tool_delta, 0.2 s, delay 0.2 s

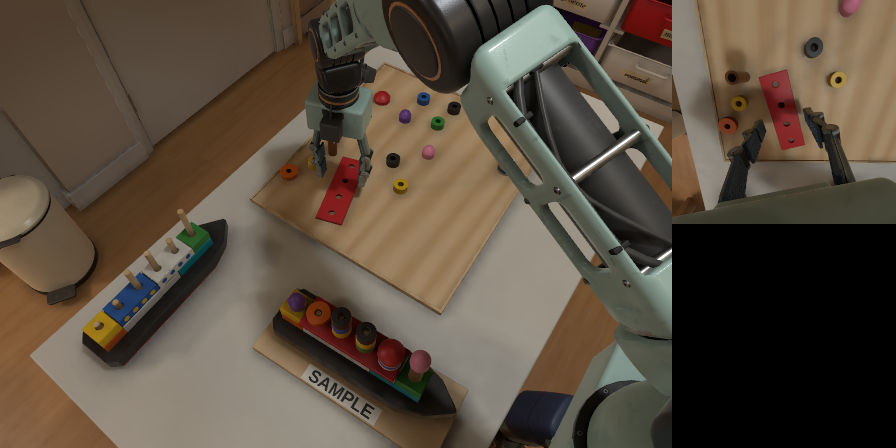R -6 700 583, 1 100 0, 95 -1 -33, 68. Base. Camera 767, -2 83 55, 100 2 0

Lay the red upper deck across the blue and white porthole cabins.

R499500515500500500500
